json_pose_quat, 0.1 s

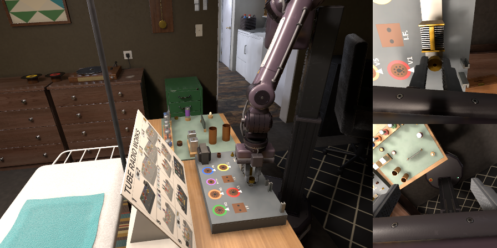R 436 88 574, 0 0 -100, 0 -100 0, 110. L 87 627 78, 0 0 -100, -94 -35 0, 21. Base. Camera 41 1250 595, 35 -81 -46, -93 -37 -5
{"right": {"position": [0.436, 0.088, 0.574], "rotation": [0.001, 1.000, 0.001, -0.001], "gripper": 0.110}, "left": {"position": [0.087, 0.627, 0.078], "rotation": [0.001, 0.821, -0.572, 0.000], "gripper": 0.021}, "base": [0.000, 0.000, 0.000]}

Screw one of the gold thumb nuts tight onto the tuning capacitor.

{"left": {"position": [0.086, 0.628, 0.078], "rotation": [0.001, 0.648, -0.762, 0.000], "gripper": 0.018}}
